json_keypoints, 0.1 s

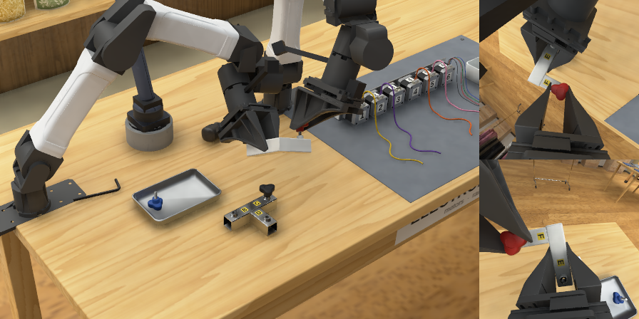R 324 62 144, 84 -31 -45, -14 -92 36, 25. L 332 120 172, 10 -47 -87, -13 86 -48, 28. Camera 1216 -700 986, -63 49 -60, 60 80 2
{"right": {"points": [224.0, 98.4, 198.9, 327.5, 82.1, 136.3, 321.0, 41.0, 152.3]}, "left": {"points": [319.6, 177.3, 277.1, 328.9, 141.0, 160.7, 335.2, 99.7, 183.8]}}

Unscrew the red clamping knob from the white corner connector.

{"right": {"points": [223.9, 98.3, 198.9, 326.7, 77.2, 138.1, 321.7, 45.3, 150.5]}, "left": {"points": [311.4, 196.3, 263.0, 321.5, 134.5, 158.1, 343.4, 106.3, 186.8]}}
